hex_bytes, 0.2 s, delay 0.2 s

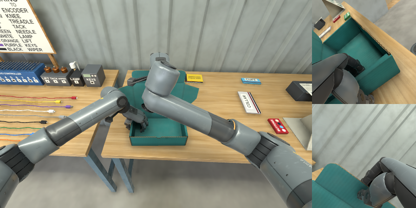R 1 331 499, 0 85 52, 0 -52 85, 0, tips 16 36 123, 24 50 124, 6 51 124, -13 52 121. L -101 605 418, -13 99 1, -99 -13 -1, 42, tips 16 -18 123, 26 -76 124, 6 -76 125, -15 -76 121. Base. Head 0 46. Camera 627, 0 72 70, 100 0 0

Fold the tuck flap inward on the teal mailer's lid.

7FF7887D265B7F6804FFF8008008008008008008008008008008008008008008008057F9801808800800800800800800800800800800800800800800800800800
